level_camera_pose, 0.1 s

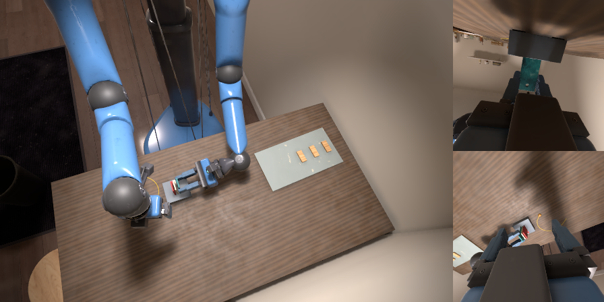R -170 715 101, 0 100 0, -100 0 -4, 94. L -112 870 226, -92 22 -33, 34 -2 -94, 35. Base. Camera 951, 5 92 38, 100 -6 0
R457679275500600500400500496094 L472718306408522467534498406035 B500500500

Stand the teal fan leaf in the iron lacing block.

L472719306408523467534499406000
